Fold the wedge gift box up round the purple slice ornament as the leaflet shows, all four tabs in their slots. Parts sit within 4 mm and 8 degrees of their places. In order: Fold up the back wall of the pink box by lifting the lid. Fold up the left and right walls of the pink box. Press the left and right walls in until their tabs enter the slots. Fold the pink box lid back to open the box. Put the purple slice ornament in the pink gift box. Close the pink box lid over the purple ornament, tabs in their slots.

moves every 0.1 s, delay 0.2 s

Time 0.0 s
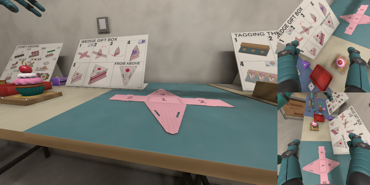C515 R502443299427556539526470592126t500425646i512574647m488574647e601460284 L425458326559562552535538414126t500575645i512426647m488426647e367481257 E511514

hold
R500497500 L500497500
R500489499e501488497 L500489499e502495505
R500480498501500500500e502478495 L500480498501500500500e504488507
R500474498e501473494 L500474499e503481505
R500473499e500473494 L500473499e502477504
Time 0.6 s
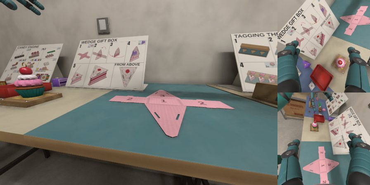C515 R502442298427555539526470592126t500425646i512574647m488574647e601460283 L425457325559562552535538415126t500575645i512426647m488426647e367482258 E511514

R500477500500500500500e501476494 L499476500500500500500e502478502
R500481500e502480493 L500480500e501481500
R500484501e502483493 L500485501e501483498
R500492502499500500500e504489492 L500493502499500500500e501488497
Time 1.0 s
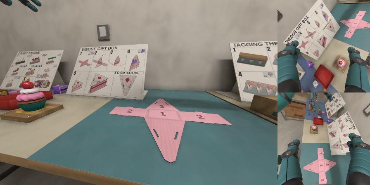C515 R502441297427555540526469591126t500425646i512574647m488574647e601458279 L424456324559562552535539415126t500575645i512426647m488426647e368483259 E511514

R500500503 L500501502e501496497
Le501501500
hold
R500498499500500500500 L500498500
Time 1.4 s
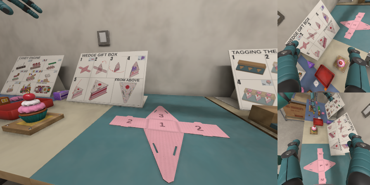C515 R502446297427556539526470592126t500425646i512574647m488574647e602461276 L424461324559562551535538414126t500575645i512426647m488426647e368486256 E511514

hold
R500499500
R500499502501500500500
R499498504503500501500
R498496507505501502500
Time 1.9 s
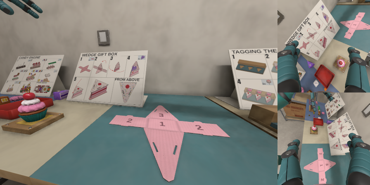C515 R502445297427556539526470592126t500425646i512574647m488574647e602461276 L424460324559562552535538414126t500575645i512426647m488426647e368485257 E511514

R498494509507501502500
R497492512509501502500e502496498
R497490514511502502500e504495497
R498487516513502502500e502496498
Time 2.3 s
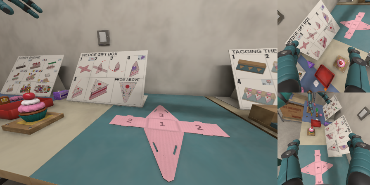C515 R501443299426551543527464589126t500425646i512574647m488574647e602461276 L424460324559562552535538414126t500575645i512426647m488426647e368485257 E511514

R497484518516502503500e503498498
R498483519518502503500e504498497
R498480518521502502500e504497497
R499478518523502501500e504497497
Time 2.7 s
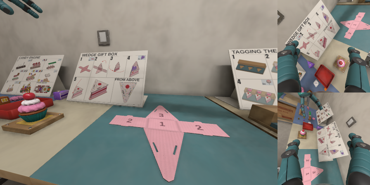C515 R500438307426540554531448580126t500425646i512574647m488574647e603460275 L424460324559562552535538414126t500575645i512426647m488426647e368485257 E511514

R499476517525502500500e504496497
R500474515528501499500e503497497
R500474512530501497500e506498496
R500473508532501496500e506496495
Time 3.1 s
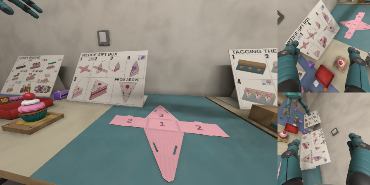C515 R500428315427518566533425557126t500425646i512574647m488574647e605458273 L424460324559562552535538414126t500575645i512426647m488426647e368486257 E511514

R498473502534501495500e505497496
R497476498535500493500e505498496
R496478493536500490500e506496495
R494482488538500488500e506496495
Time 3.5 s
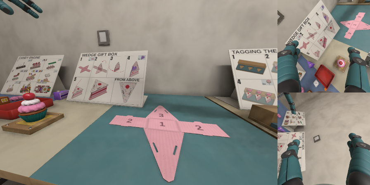C515 R499416319428490569528405515126t500425646i512574647m488574647e607456272 L424460324559562552535538414126t500575645i512426647m488426647e368486257 E511514

R492488483539499486500e506497495
R490496480540499484500e505497495
R489504478541499482500e506497494
R487512476541498480500e506496494
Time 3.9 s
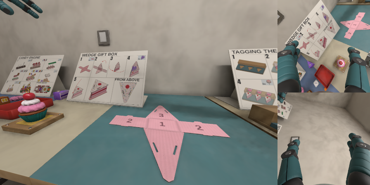C515 R496407314423468556510409461126t500425646i512574647m488574647e609454269 L424460324559562552535538414126t500575645i512426647m488426647e368485257 E511514

R487522476540498478500
R488531478540498476500
R490540480540498474500
R493549485539497472500
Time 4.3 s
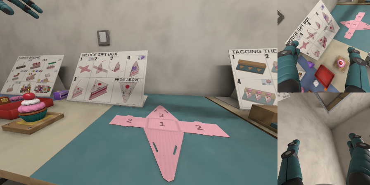C515 R491412303412466532488449415126t500425646i512574647m488574647e612453267 L424460324559562552535538414126t500575645i512426647m488426647e368486257 E511514

R497555490537497471500e506493492
R503561496536497470500e507495492
R510565501534496468500e507496492
R517565507533496467500e507496492
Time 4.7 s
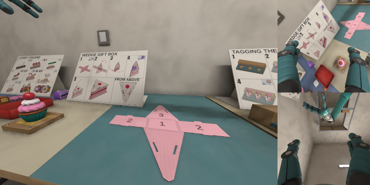C515 R487433296401492515484512402126t500425646i512574647m488574647e615451264 L424460324559562552535538414126t500575645i512426647m488426647e368485257 E511514

R523567514531496467500e506496493
R530562518530496467500e506495492
R537558521527497466500e505494492
R542553524525498466500e505493493
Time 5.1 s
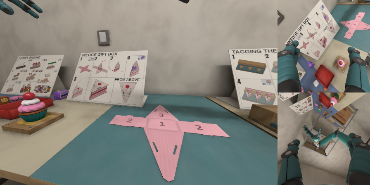C515 R494464298407533515508560421126t500425646i512574647m488574647e618450261 L424460324559562552535538414126t500575645i512426647m488426647e368485257 E511514

R546547526523498466500e505495494
R550540527521498467500
R552532527519498468500
R552526526517499470500
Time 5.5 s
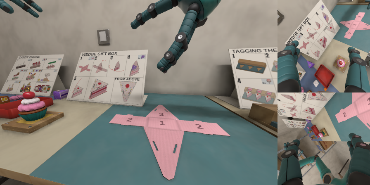C515 R513488309432566531547572448126t500425646i512574647m488574647e620448257 L424460324559562552535538414126t500575645i512426647m488426647e368485257 E511514

R551519524515500471500
R550513522514500472500
R548508520512501474500
R544504517511501477500
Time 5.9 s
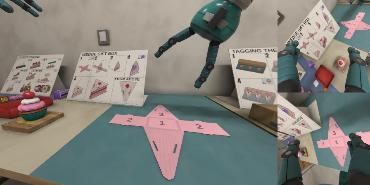C515 R537500320466580549578553467126t500425646i512574647m488574647e622447254 L424460324559562552535538414126t500575645i512426647m488426647e368485257 E511514

R540501514510501479500
R536498512508502481500
R532497510506502483500
R527496509506502485500
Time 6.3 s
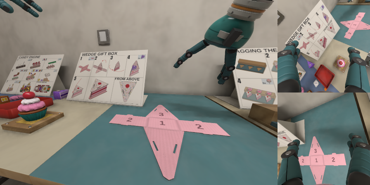C515 R558502328495578562592527473126t500425646i512574647m488574647e624446252 L424460324559562552535538414126t500575645i512426647m488426647e368485257 E511514

R523496506505502487500
R518496504504501490500
R514496503503501493500
R509498502502501495500
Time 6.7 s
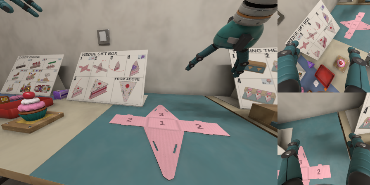C515 R571500332514572568596508472126t500425646i512574647m488574647e624446251 L424460324559562552535538414126t500575645i512426647m488426647e368485257 E511514

R505499501
hold
hold
hold
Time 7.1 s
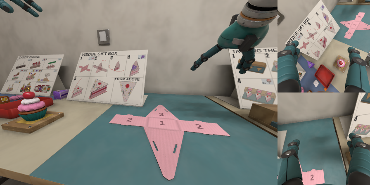C515 R575499333520568570596501472126t500425646i512574647m488574647e625446250 L424460324559562552535538414126t500575645i512426647m488426647e368485257 E511514

hold
L502501502499499500500
L505503505
L509506508499499499500e502501503
R500500501 L512508511499498498500e505503508
L515510514498497498500e505502509
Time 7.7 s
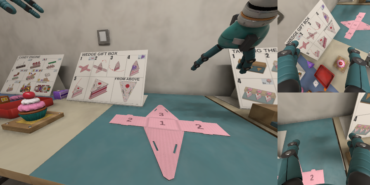C515 R576499333520568570596501472126t500425646i512574647m488574647e625446250 L425460325558563552535537414126t500575645i512426647m488426647e368484257 E511514

L518513516498497499500e505502510
L522513517498497498500e505501511
L526515518498497498500e506502512
L528516518498497498500e507502513
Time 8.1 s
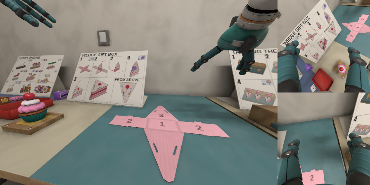C515 R576500333520568570596501472126t500425646i512574647m488574647e624446250 L432466330558563552539534415126t500575645i512426647m488426647e370486261 E511514

L531517517498497498500e507502513
L534520516498497498500e508502515
L536520515499498497500e509501515
L538521512500498497500e509501514
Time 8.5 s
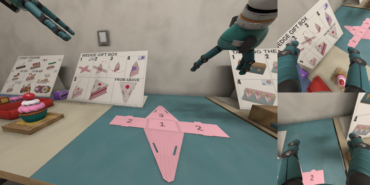C515 R576500333520568570596501472126t500425646i512574647m488574647e624446250 L444473338557563552544530415126t500575645i512426647m488426647e373486267 E511514

L540521509500499498500e510500515
L541521506500500498500e511499516
L541521503500501497500e511498515
L540522500500502497500e510497514
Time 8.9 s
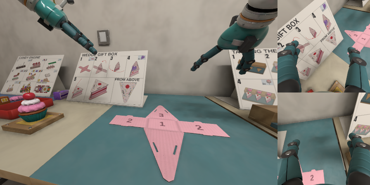C515 R576500333520568570596501472126t500425646i512574647m488574647e624446250 L461482343557562553547527416126t500575645i512426647m488426647e378486274 E511514

L539521497500502497500e509496513
L536521494500503498500e509496512
L534520491499504498500e509496511
L531519490499504498500e509495511
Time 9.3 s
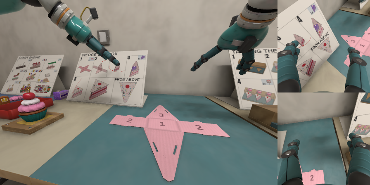C515 R576500333520568570596501472126t500425646i512574647m488574647e624446250 L478491343561561552547525415126t500575645i512426647m488426647e382484280 E511514

L528518489500504498500e507495509
L525517488499504498500e508495509
L521514488499504498500e506495507
L518513488499503498500e505496506
